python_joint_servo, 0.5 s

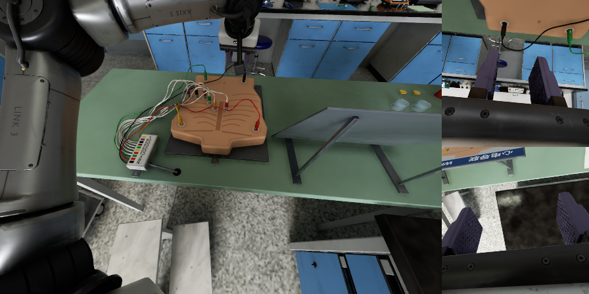R joints 127 41 -82 50 -80 108 -14, 584 -398 399, 37 21 -91, 50 -87 0, 94. L joints 127 34 -116 81 -87 78 -116, 654 260 214, 47 19 -86, -36 93 1, 40. Torso joints 92. Camera 220 39 429, 47 31 -83, 55 -84 0
right.servo_j([2.217, 0.712, -1.437, 0.877, -1.389, 1.887, -0.238])
right.gripper.move(0.094)
left.servo_j([2.221, 0.586, -2.026, 1.408, -1.514, 1.366, -2.022])
left.gripper.move(0.040)
torso.move(0.092)

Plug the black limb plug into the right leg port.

finish()
